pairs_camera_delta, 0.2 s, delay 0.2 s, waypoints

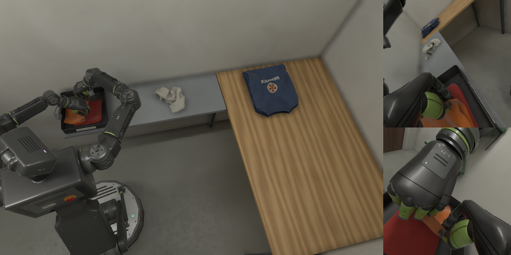R -632 -171 1590, -5 44 90, -99 11 -11, 0, tips 20 33 124, 21 48 125, 6 45 124, -13 47 122, -28 49 110. L -614 -74 1546, -6 43 90, -96 21 -16, 0, tips 11 -38 124, 21 -50 125, 4 -52 127, -13 -48 122, -28 -49 110. Base. Camera 1477, 5 -43 -90

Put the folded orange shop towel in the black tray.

R: position x=+15 y=+1 z=+13 rotation rx=+0.4 ry=+0.2 rz=-0.5 thumb thumb_x=+0 thumb_y=+32 thumb_z=-15 index index_x=-2 index_y=-20 index_z=-10 middle middle_x=-2 middle_y=-8 middle_z=-4 ring ring_x=+0 ring_y=+1 ring_z=+0 little little_x=+0 little_y=+0 little_z=+0 | L: position x=+16 y=+5 z=+13 rotation rx=-0.1 ry=+0.3 rz=-0.4 thumb thumb_x=+9 thumb_y=-34 thumb_z=-17 index index_x=-2 index_y=+19 index_z=-9 middle middle_x=+1 middle_y=+13 middle_z=-7 ring ring_x=+1 ring_y=+4 ring_z=-3 little little_x=+0 little_y=+0 little_z=+0 | base forward=+0 left=+0 turn_left=+0.0
